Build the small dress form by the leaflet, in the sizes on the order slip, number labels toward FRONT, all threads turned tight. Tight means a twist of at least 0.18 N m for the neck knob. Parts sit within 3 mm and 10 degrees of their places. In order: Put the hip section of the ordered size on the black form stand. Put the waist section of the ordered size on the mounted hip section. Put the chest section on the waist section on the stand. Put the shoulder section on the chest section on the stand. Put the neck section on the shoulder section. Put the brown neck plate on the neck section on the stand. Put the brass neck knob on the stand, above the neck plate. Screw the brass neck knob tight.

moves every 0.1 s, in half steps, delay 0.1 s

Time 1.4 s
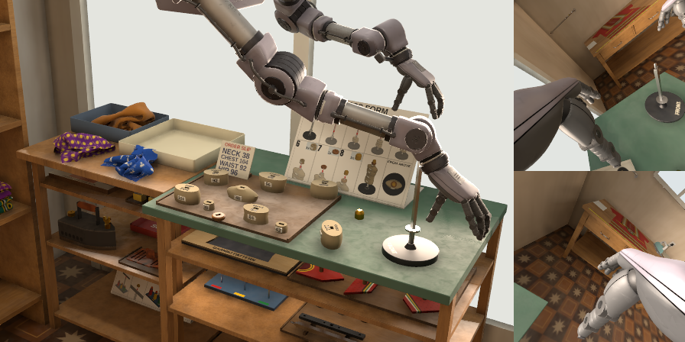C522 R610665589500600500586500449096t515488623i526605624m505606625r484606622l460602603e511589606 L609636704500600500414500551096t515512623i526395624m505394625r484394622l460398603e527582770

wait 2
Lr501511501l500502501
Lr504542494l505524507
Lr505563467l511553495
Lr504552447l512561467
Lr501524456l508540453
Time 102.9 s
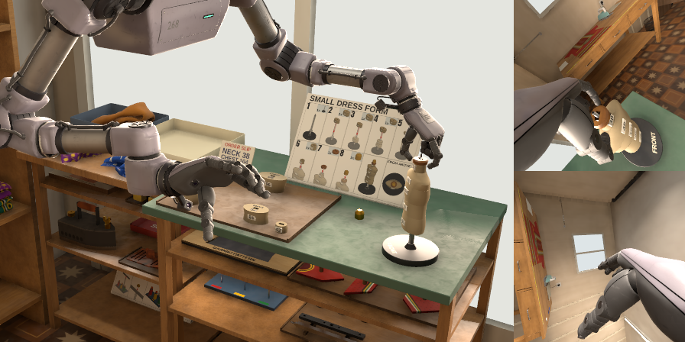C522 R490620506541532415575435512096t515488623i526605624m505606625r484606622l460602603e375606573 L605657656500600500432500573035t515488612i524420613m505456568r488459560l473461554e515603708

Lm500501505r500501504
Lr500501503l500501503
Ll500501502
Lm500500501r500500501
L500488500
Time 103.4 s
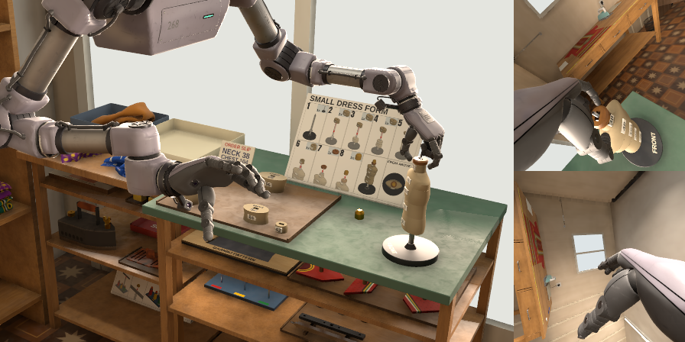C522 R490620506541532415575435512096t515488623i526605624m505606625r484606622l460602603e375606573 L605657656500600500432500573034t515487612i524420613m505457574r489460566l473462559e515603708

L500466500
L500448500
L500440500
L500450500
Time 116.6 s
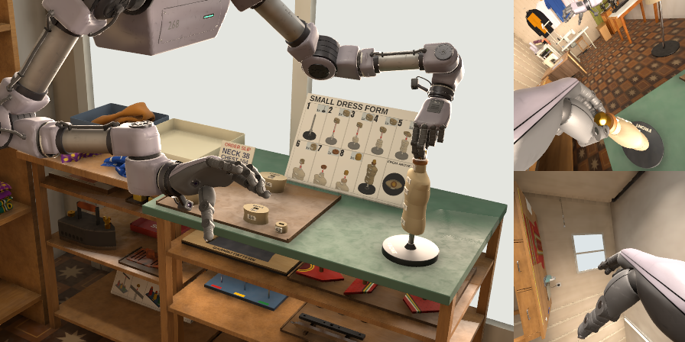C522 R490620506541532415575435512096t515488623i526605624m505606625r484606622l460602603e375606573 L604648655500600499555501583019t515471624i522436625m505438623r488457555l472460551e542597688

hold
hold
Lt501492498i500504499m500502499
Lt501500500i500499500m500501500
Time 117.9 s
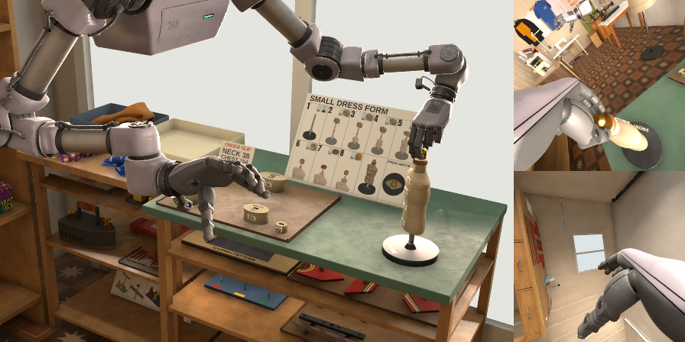C522 R490620506541532415575435512096t515488623i526605624m505606625r484606622l460602603e375606573 L604648656499600499561501580029t515477624i522431625m505433624r488457555l472460551e543597685

L500500500500464500500m500497501r500501505l500501504
L500500503502434499500i500499500r500501505l500501505
L500500503502406499500r500501505l500501504
L498500501499388498500r500501504l500501504
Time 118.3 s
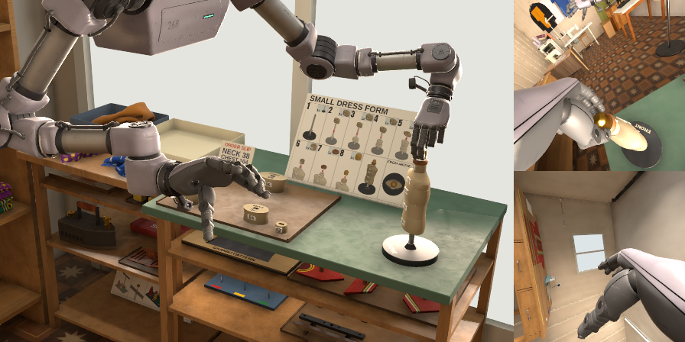C522 R490620506541532415575435512096t515488623i526605624m505606625r484606622l460602603e375606573 L604648656500600500539500592032t515477624i523430625m505430625r488458561l473461555e538597693

L497500500497382500500r500502503
L499500498497382500500r500501502
L499500496497384497500
L499498496497386497500
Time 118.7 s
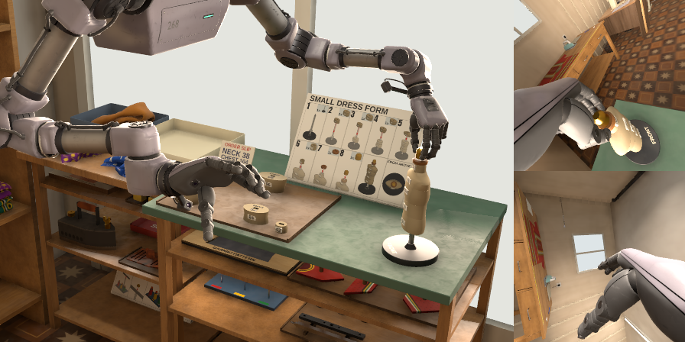C522 R490620506541532415575435512096t515488623i526605624m505606625r484606622l460602603e375606573 L604648656499600501460498592032t515477624i523430625m505430625r489460565l473462559e523596712

L497498497497384497500
L500498497500380497500
L499500498500380497500
L500500497502380499500
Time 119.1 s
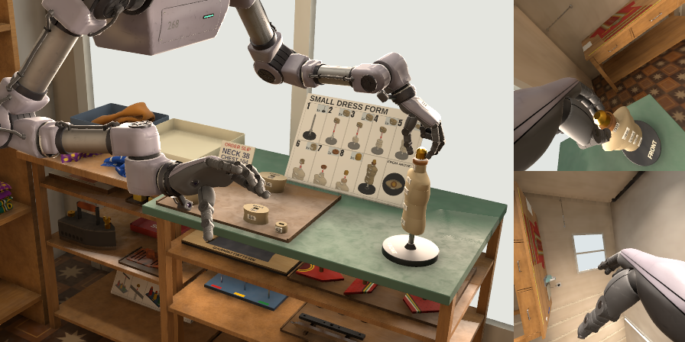C522 R490620506541532415575435512096t515488623i526605624m505606625r484606622l460602603e375606573 L603648656499600500406499534032t515477624i523430625m505430625r489460566l473462559e510608705

L500500500502380499500
L500498497503378500500
L500498497503378500500
L500498494503390500500
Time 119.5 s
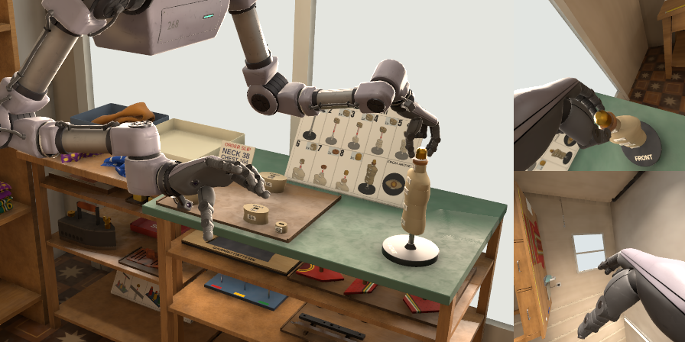C522 R490620506541532415575435512096t515488623i526605624m505606625r484606622l460602603e375606573 L603648656500600499413499451032t515477624i523430625m505430625r489460566l473462559e508619677

L500498497503412500500
L499498498503442500500t500497500i500502500m500502500
L500500500503474500500t500494500i499505500m500506500
Lt500491500i499509500m500509500
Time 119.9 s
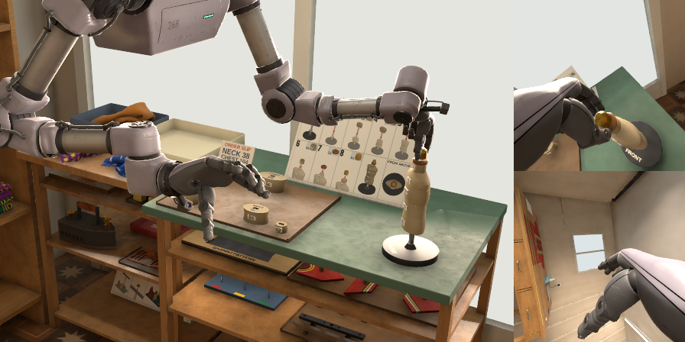C522 R490620506541532415575435512096t515488623i526605624m505606625r484606622l460602603e375606573 L603648655501600500458500409031t515477624i523430625m505430625r489460566l473462559e517617660

L498500501501498502500t500498500i500501500m500501500
Lt501494498i500502499m500500499r500500498l500500499
Lt501489496i500504498m500502498r500500497l500500497
L500500500500512500500t501487496i500506498m500504498
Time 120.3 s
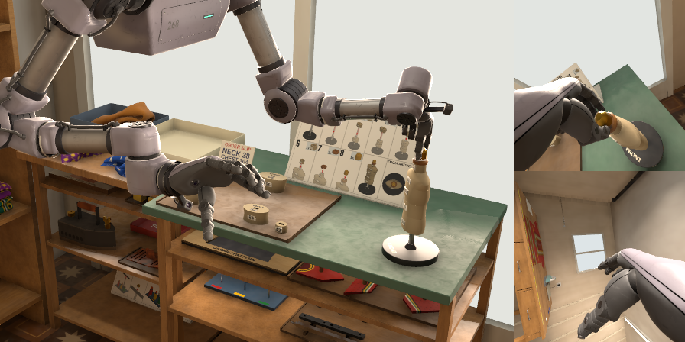C522 R490620506541532415575435512096t515488623i526605624m505606625r484606622l460602603e375606573 L603648655500600500461500408023t515472624i522433625m505435625r489460566l473462559e518617659

L501500502500534500500t501488497i499508498m500505499r500500497
L501500502500562500500r500500497l500500498
L501500502500590500500t501492499i499506499m500502500l500500498
L501500502500610500500t501490497i499507498m500502499r500500497l500500498
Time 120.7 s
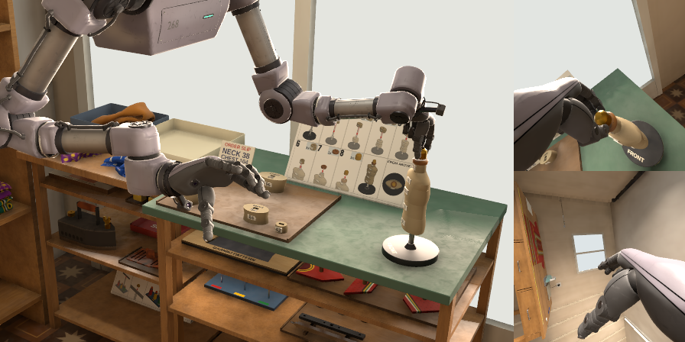C522 R490620506541532415575435512096t515488623i526605624m505606625r484606622l460602603e375606573 L603648656500600501441500419019t515470623i522434625m505437624r489460562l473462556e514619664

L501500502499620498500t501491498i499506499l500499498
L500500500497620500500t501489497i499507498m500503499r500499497l500499498
L500500500497620500500t502487497i499508498m500504499l500499498
L499500498498618501500t502487496r500499498l500499498
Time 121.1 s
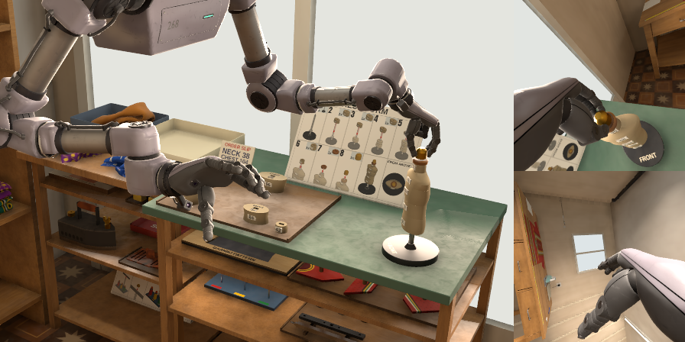C522 R490620506542532415575435512096t515488623i526605624m505606625r484606622l460602603e375606573 L603648656500600501401500487019t515469624i522434625m505437624r488459558l473461553e507616688

L499500498498620501500t502486496i499510497m500506498r500499498l500499498
L499500498497618503500i499511497
L499500498497616503500
L497502497497612503500
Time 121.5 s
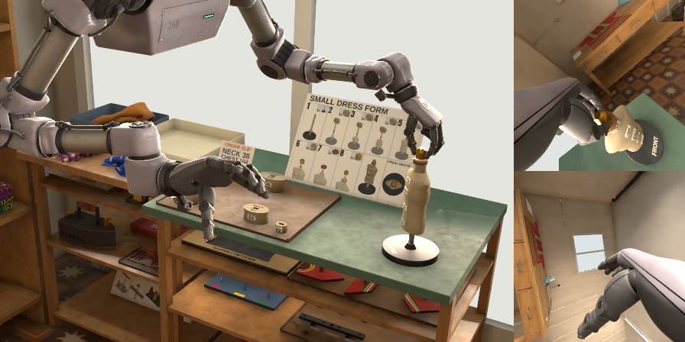C522 R490620506542532415575435512096t515488623i526605624m505606625r484606622l460602603e375606573 L604648656501600502425499566019t515469624i522433625m505437624r488458556l472460551e515601712

L497500497497616503500
L496500498498616504500
L496500498500618503500
L496500498500614503500
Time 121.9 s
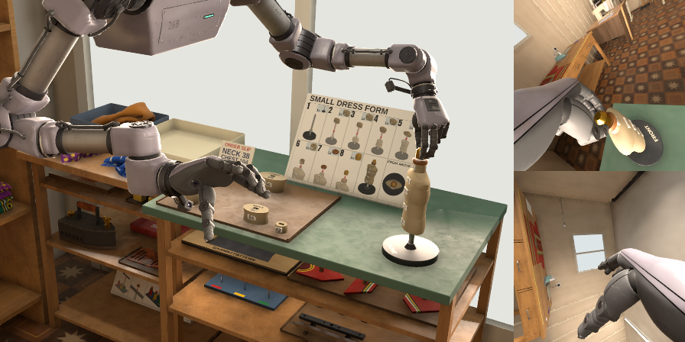C522 R490620506541532415575435512096t515488623i526605624m505606625r484606622l460602603e375606573 L604648656501600500495500600018t514469624i522434625m505437624r488458556l472460551e529596706

L493500498500588503500
L494500500501562504500
L494500500501532504500
hold
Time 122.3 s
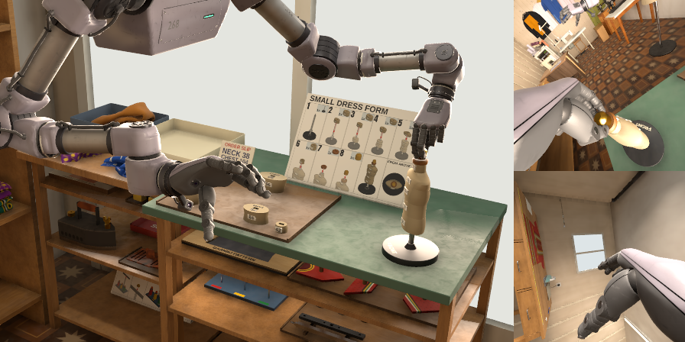C522 R490620506541532415575435512096t515488623i526605624m505606625r484606622l460602603e375606573 L604648655501600499557500582019t514470624i522435625m505438624r488458556l472460551e542597687

L494500502503502503500
Lt504484495i499508498r500499500
hold
Lt502490498i500505499m500503499
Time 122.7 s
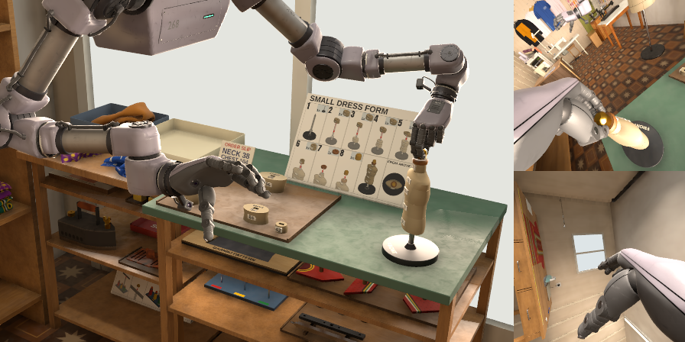C522 R490620506541532415575435512096t515488623i526605624m505606625r484606622l460602603e375606573 L604648655500600499561501579019t514470624i522435625m505438624r488458556l472460551e543596685

Lt500498500i500501500m500501500r500501500
Lt500501500i500499500m500499500
hold
Lt501500500i500499500m500499500
Lt501500500i500498500m500499500
Lt501503500i500496500m500496500
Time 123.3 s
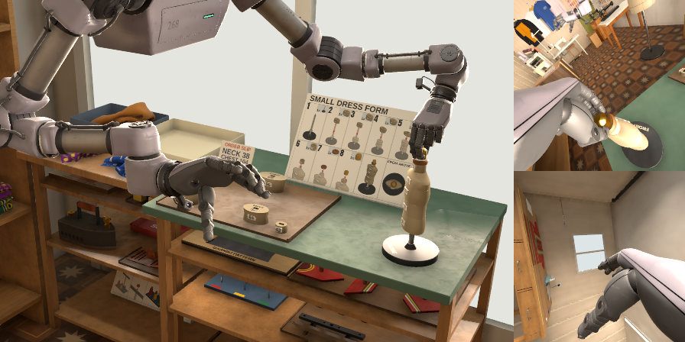C522 R490620506541532415575435512096t515488623i526605624m505606625r484606622l460602603e375606573 L604648656500600499561501579023t513473624i522434625m505436625r488458556l472460551e543597685

Li500497500m500496500
Lt500503499i500499500
Lt500502500i500499500m500498500r500501503l500501503
L500500500500490500500t501501500m500498500r500501505l501502505
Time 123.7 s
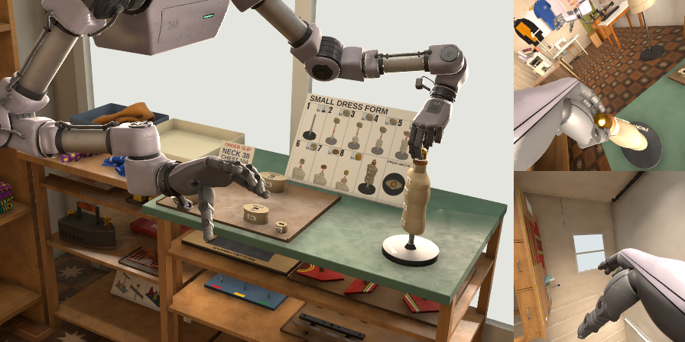C522 R490620506541532415575435512096t515488623i526605624m505606625r484606622l460602603e375606573 L604648656499600500561501580030t514476624i522431625m505432625r488458556l472460551e543597685

L500500500500470500500r500502506l501502506
L498500501500442500500i500499500r500501506l500501505
L500500503502412499500m500499501r500501505
L498502501499390498500r500500504l500500502
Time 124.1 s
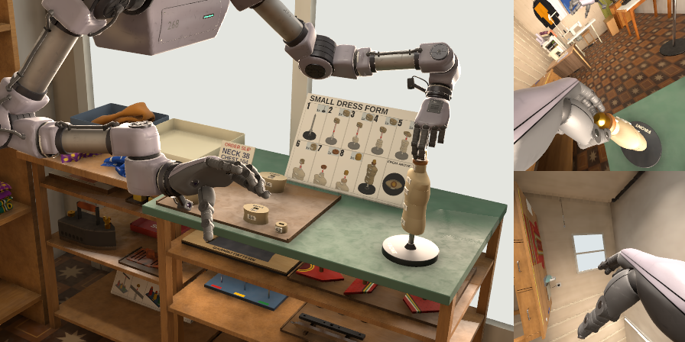C522 R490620506541532415575435512096t515488623i526605624m505606625r484606622l460602603e375606573 L604648656500600500535500594032t515477624i523430625m505430625r489460563l473462558e539597692

L497500500499382498500
L497500500499382498500l500500501
L499498498497384497500
L499500496497384497500
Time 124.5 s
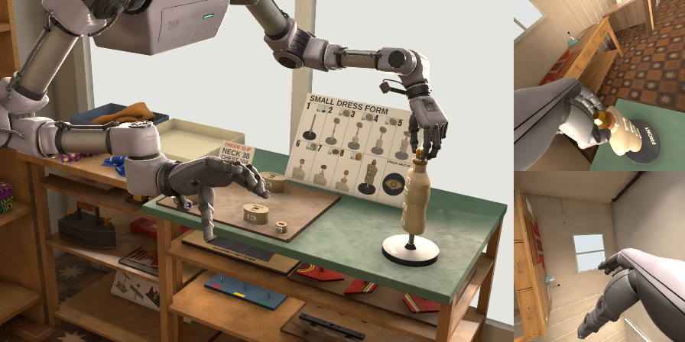C522 R490620506541532415575435512096t515488623i526605624m505606625r484606622l460602603e375606573 L604648656499600501456498590032t515477624i523430625m505429626r489460566l473462559e524596712

L499500496497382497500
L500500497500382497500
L499498498500382497500
L502498499502380499500
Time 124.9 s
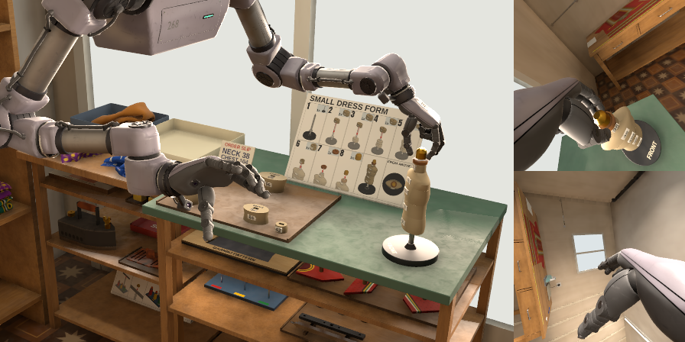C522 R490620506541532415575435512096t515488623i526605624m505606625r484606622l460602603e375606573 L603648656499600500404500528032t515477624i523430625m505429626r489460566l473462559e510607706

L502500499502376499500
L500500497503380500500
L499500498503378500500
L500498497503388500500
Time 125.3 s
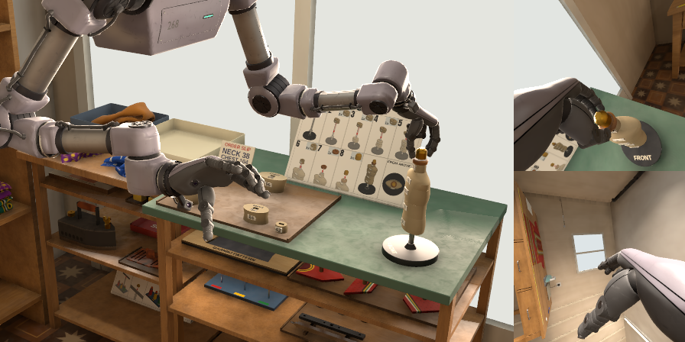C522 R490620506541532415575435512096t515488623i526605624m505606625r484606622l460602603e375606573 L603648656500600499416499446032t515477624i523430625m505429626r489460566l473462559e508619678

L500498497503406500500
L499498498503436500500t500498500i500502500m500503500
L497500500503466500500t500494500i499505500m500506500
L499500498t500491500i499508500
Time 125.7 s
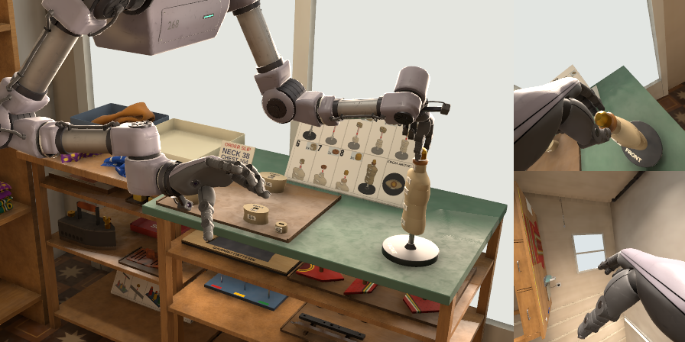C522 R490620506541532415575435512096t515488623i526605624m505606625r484606622l460602603e375606573 L603648656501600500460500409030t515476624i522430625m505431626r489460566l473462559e517617661

Lt500496500i500505500m500506500
Lt500501500i500501500m500503500
Lt501494498i500504498m500503498r500500499l500500499
Lt501487497i499507498m500504498r500500497l500500497
Lt501490497i500505498m500503498
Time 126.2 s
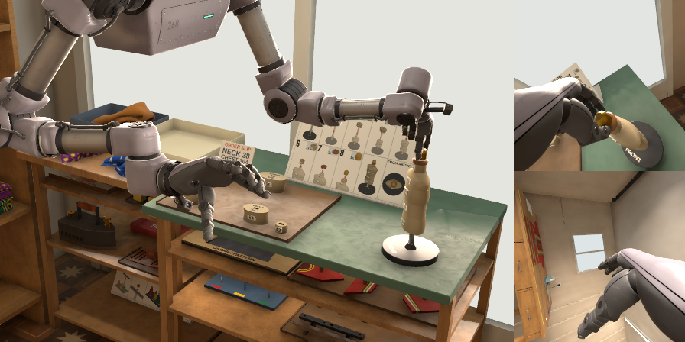C522 R490620506541532415575435512096t515488623i526605624m505606625r484606622l460602603e375606573 L603648655500600500461501408022t515472624i522433625m505437625r489460565l473462559e518617659

L500500500500508500500t501490498i499506499m500503499r500500497
L500500500500528500500t502490497i499507498r500500497l500500498
L501500502500556500500l500500498
L501500502500586500500r500500497l500500498
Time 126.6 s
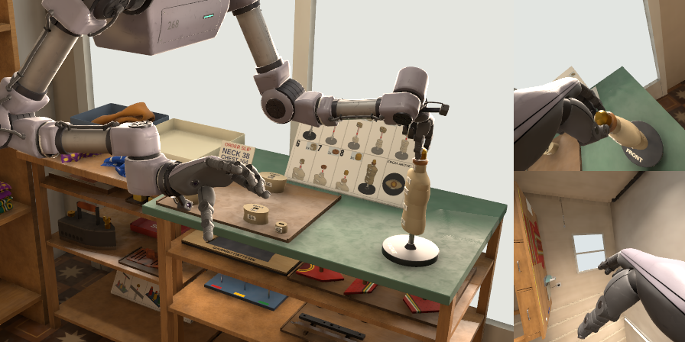C522 R490620506541532415575435512096t515488623i526605624m505606625r484606622l460602603e375606573 L603648655500600500449501414020t515470624i522433625m505437625r489460561l473462556e516618661

L501500502500606500500t501490497r500499497l500499498
L501500502500618500500l500499498
L500500500500620500500m500503499r500499498l500499498
L499500498498620501500r500499498l500499498
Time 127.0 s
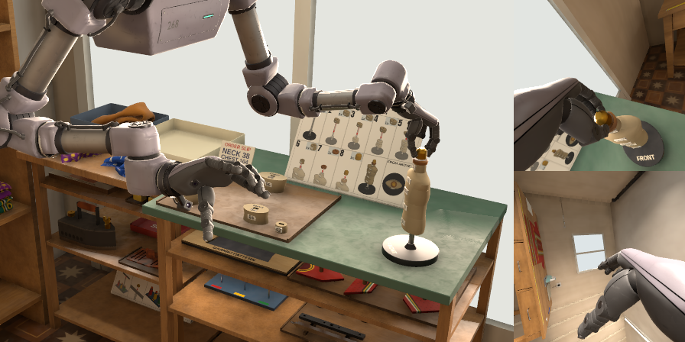C522 R490620506541532415575435512096t515488623i526605624m505606625r484606622l460602603e375606573 L603648656500600501404500472020t515470624i522434625m505437625r488459558l473461553e508619679

L500500497497618500500t501489497i499508498m500504498
L500500497496618501500t501488497i499509498m500506498r500499499
L499500498497618503500t501487496r500499499l500499499
L499500498498616501500
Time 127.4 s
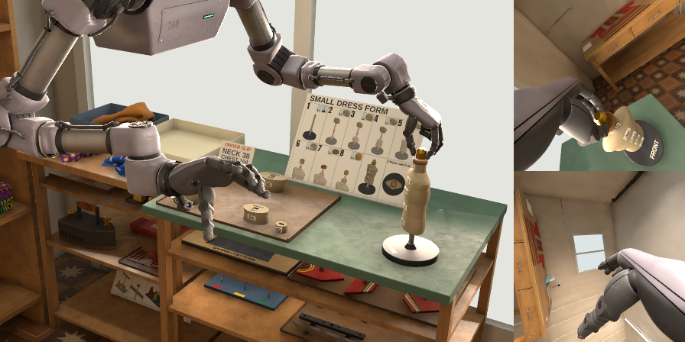C522 R490620506542532415575435512096t515488623i526605624m505606625r484606622l460602603e375606573 L604648656501600501416500554019t515469623i522434625m505436625r488458556l472461552e511606707

L499500498498614501500i499509497m500507497
L497500500500616503500
L499500498498618504500
L497500500498620504500
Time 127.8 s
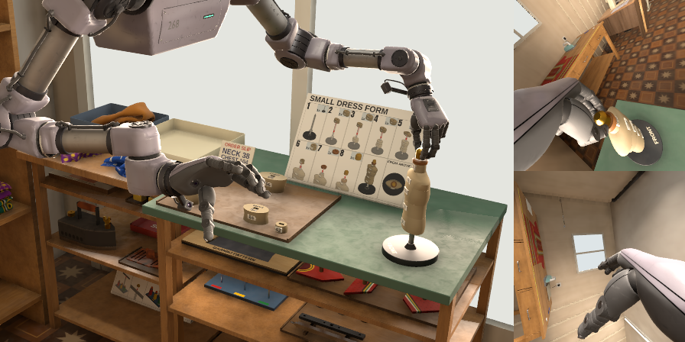C522 R490620506541532415575435512096t515488623i526605624m505606625r484606622l460602603e375606573 L604648656501600501481499598019t514469623i522434625m505437625r488457556l472460551e525596711

L496500498500616503500
L496498498500594503500
L494498500501568502500
L494498500501536502500t503485496i499507499
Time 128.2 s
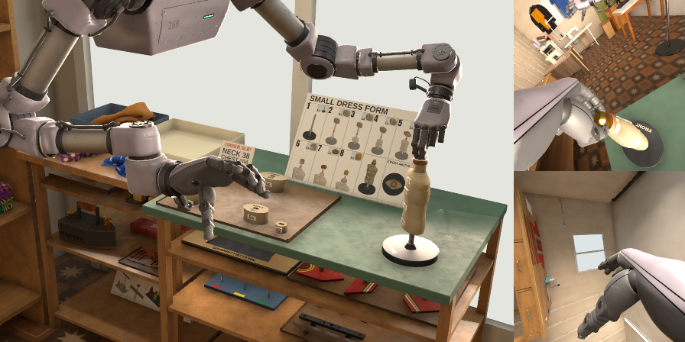C522 R490620506541532415575435512096t515488623i526605624m505606625r484606622l460602603e375606573 L604648655500600499552501585019t514471623i522435624m505437624r488457556l472460551e540597691

L496500501
Lm500505499
hold
Lt502488497i500504499m500503499
Lt501496499i500501499m500501499
Lt500501500i500499500m500500499
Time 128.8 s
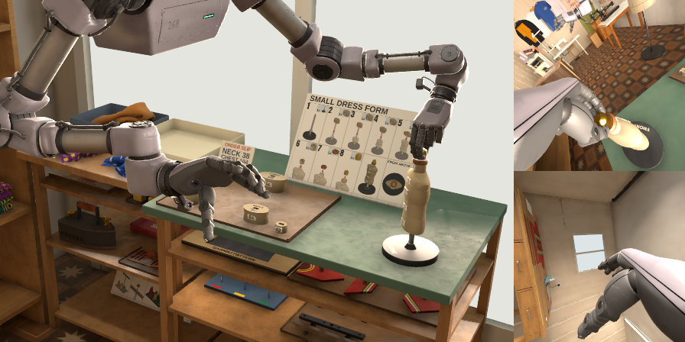C522 R490620506541532415575435512096t515488623i526605624m505606625r484606622l460602603e375606573 L604648655500600499561501579019t514472624i522436625m505438625r488457556l472460551e543597685

Lm500499500
Li500499500m500499500
Lt501500500i500498500m500498500
Lt501502500i500496500m500496500
Lt501504499m500496499
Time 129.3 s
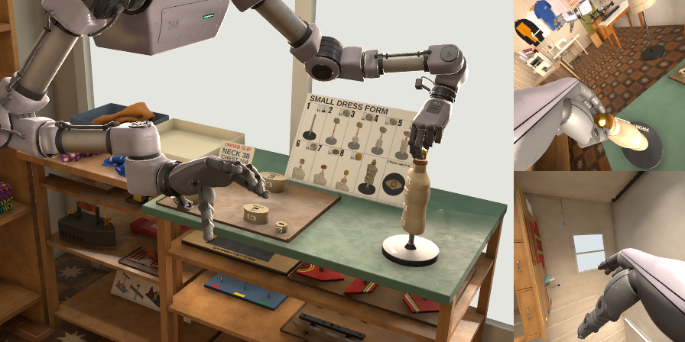C522 R490620506541532415575435512096t515488623i526605624m505606625r484606622l460602603e375606573 L604648656500600499560501580024t514474624i522434625m505436625r488457556l472460551e543597685

Li500497500
Lt500501500m500497500r500501503l500501502
L500500500500496500500i500499500m500498501r500502506l500501504
L500500500500474500500t501499501i500499500m500498501r500502508l500501504
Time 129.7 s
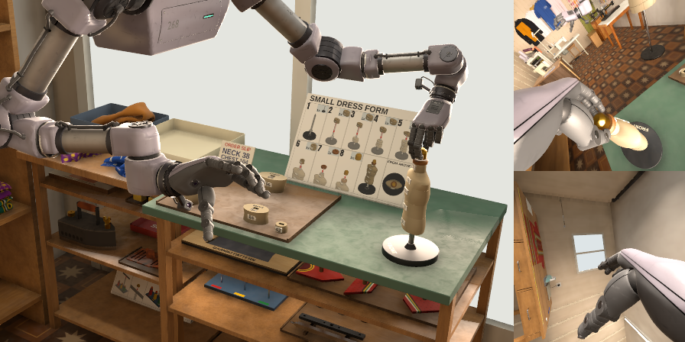C522 R490620506541532415575435512096t515488623i526605624m505606625r484606622l460602603e375606573 L604648656500600499560501580031t514477624i522431625m505431624r488458557l472460552e543597685

L501500502500448500500l500501505
L500500503502416499500r500501504l500501504
L500500503500392500500l500501504
L497500500499380498500r500500502
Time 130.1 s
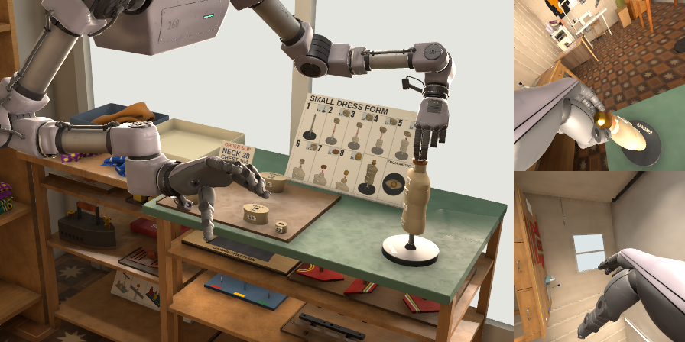C522 R490620506541532415575435512096t515488623i526605624m505606625r484606622l460602603e375606573 L604648656500600501521499598032t515477624i523430625m505430625r489460565l473462558e537597696

L499500498499382498500
L497500497497384497500
L497500497497386497500
L499498496497384497500
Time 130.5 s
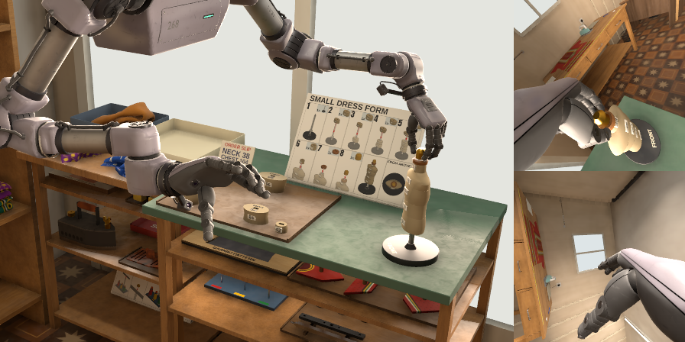C522 R490620506541532415575435512096t515488623i526605624m505606625r484606622l460602603e375606573 L603649656499600501442499581032t515477624i523430625m505430625r489460566l473462559e521596713

L499498496497382497500
L500498497500378497500
L500500500502378499500
L502500499502380499500
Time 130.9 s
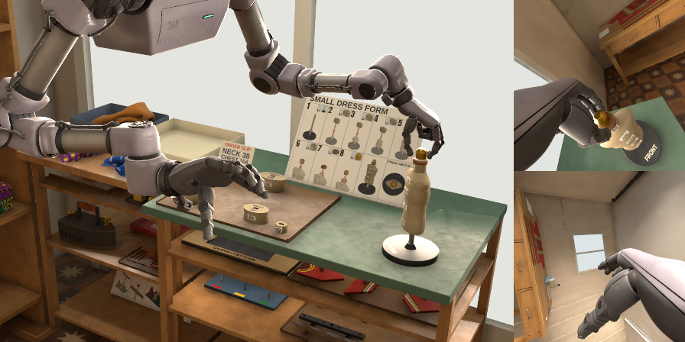C522 R490620506541532415575435512096t515488623i526605624m505606625r484606622l460602603e375606573 L603648656500600499401500512032t515477624i523430625m505430625r489460566l473462559e509610701

L499500498502378499500
L499498496503378500500
L500498497503384500500
L500498497503402500500
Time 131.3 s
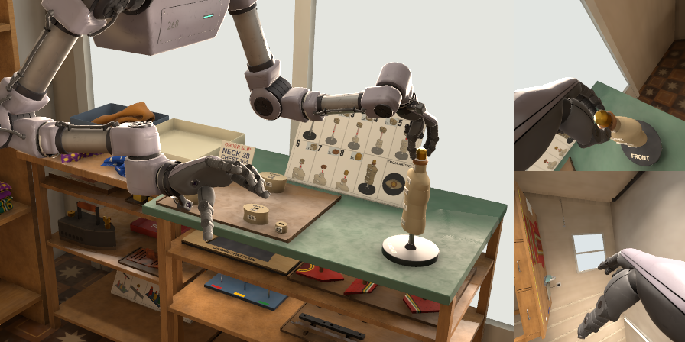C522 R490620506541532415575435512096t515488623i526605624m505606625r484606622l460602603e375606573 L603649656500600499426499433032t515477624i523430625m505430625r489460566l473462559e509619673

L499498498503428500500t500498500m500501500
L500498500503462500500t500495500i500504500m500505500
L500500500503486500500i499507500m500508500
Lt500496500i499509500m500504500
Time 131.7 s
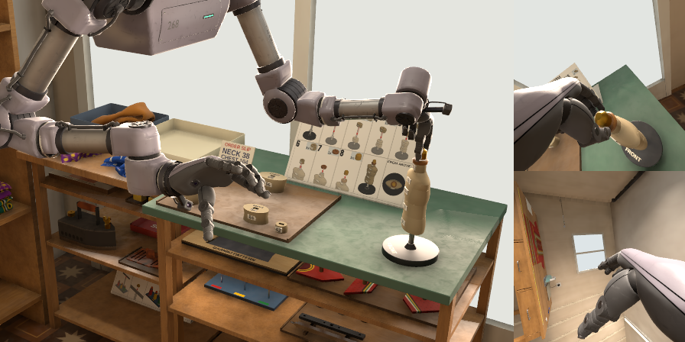C522 R490620506541532415575435512096t515488623i526605624m505606625r484606622l460602603e375606573 L603648655501600500461500408027t515474624i522432625m505433625r489460566l473462559e517617660

Lt500499500i500499500m500504500
Lt500497499i500501499m500501499
Lt501490497i500504498m500504498r500500498l500500499
L500500500t501485496i499508498m500505498r500500497l500500497
L500500500498504501500t501489498i499507499m500504499
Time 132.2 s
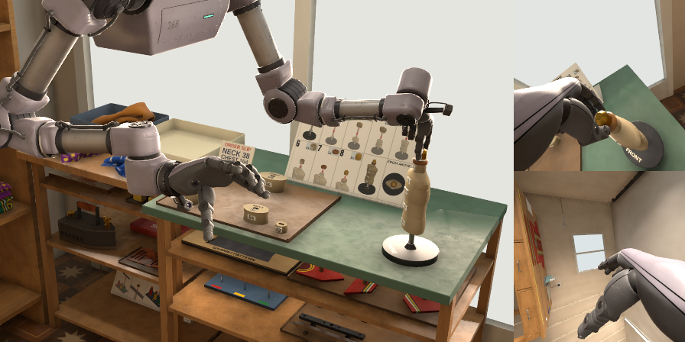C522 R490620506541532415575435512096t515488623i526605624m505606625r484606622l460602603e375606573 L603648655500600501461501408022t515472624i522433625m505437625r489460566l473462559e518617659

L500500500498524501500t501490498r500500497
L501500502500548500500r500500497l500500498
L501500502500580500500l500500498
L500500500499604498500r500500497l500500498
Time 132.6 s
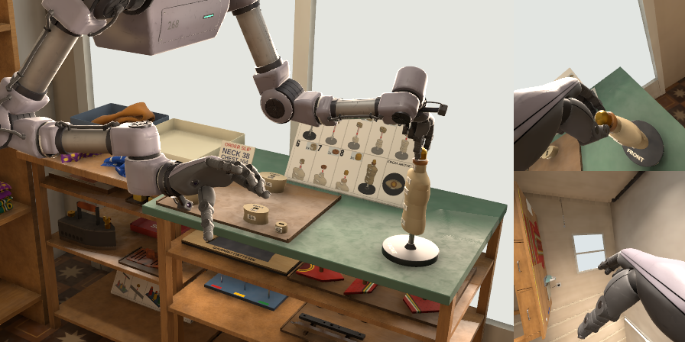C522 R490620506541532415575435512096t515488623i526605624m505606625r484606622l460602603e375606573 L603648656500600501446500416020t515471624i522434625m505438624r489460562l473462556e515618662

L500500500499616498500l500499498
L500500500499620498500r500499497l500499498
L502500499498618501500t501490497i499508498m500504499l500499498
L500500497498618501500t501492498i499507498m500503499r500499498l500499498
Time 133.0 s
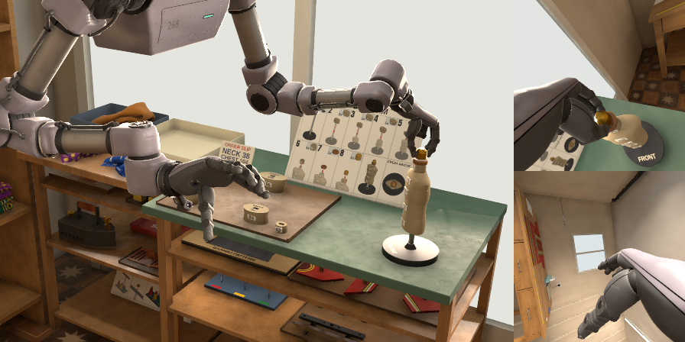C522 R490620506542532415575435512096t515488623i526605624m505606625r484606622l460602603e375606573 L603648656500600501402501479019t515470624i522434626m505438625r489460559l473461553e507617685

L499500496498620501500t501490497i499508497m500504498r500499498
L497502497498618501500t502488496i499509497m500505497
L499502498497616503500t502487496m500507497r500499499l500499499
L499500498497614503500
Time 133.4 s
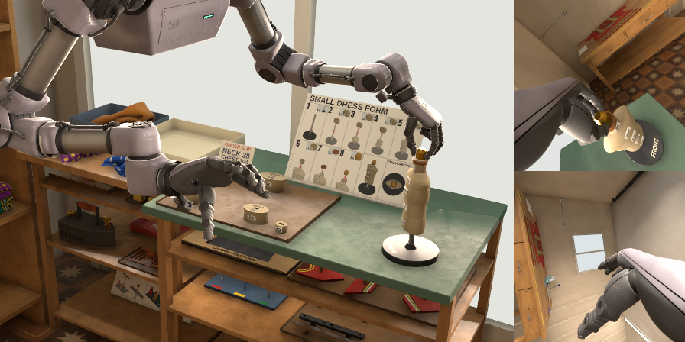C522 R490620506542532415575435512096t515488623i526605624m505606625r484606622l460602603e375606573 L604649656501600502419500559019t514469624i522434625m505437625r488458556l472460551e513603710

L497500500497616503500r500499500
L496500498498616504500
L496500498500620503500
L496500498500616503500
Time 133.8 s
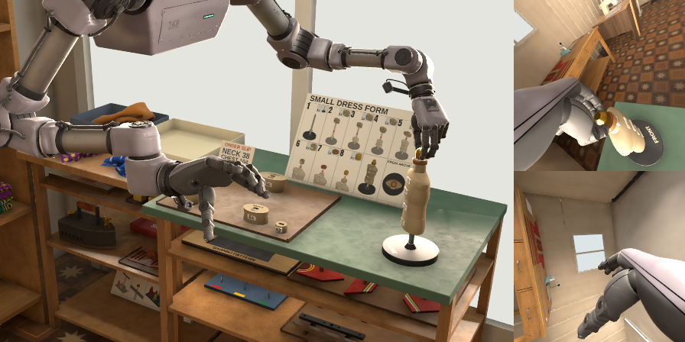C522 R490620506541532415575435512096t515488623i526605624m505606625r484606622l460602603e375606573 L604649656501600500488500599019t514469624i522434625m505437625r488457556l472460551e528596708

L496500498500600503500
L494500500501576504500
L493500501503542503500
L493500501503518503500
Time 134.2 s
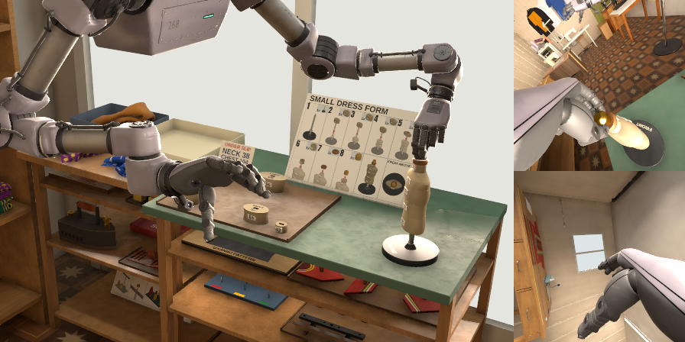C522 R490620506541532415575435512096t515488623i526605624m505606625r484606622l460602603e375606573 L604649655501600498554501584019t514470624i522435625m505438624r488457556l472460551e541597688

Lt503485496m500505498
L496500501
hold
Lt503488497i500506499m500504499
